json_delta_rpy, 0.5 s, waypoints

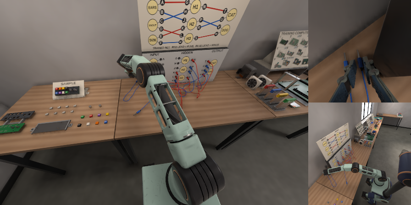R 799 153 59, 49 -30 -82, -44 -90 7, 20. Base. Head -7 47. Camera -1 125 593, 67 -9 -73, -13 -99 0

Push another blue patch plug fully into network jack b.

{"arm": {"position": {"x": 3.1, "y": -2.7, "z": -31.5}}, "head": {"pan": 0.0, "tilt": -0.1}}
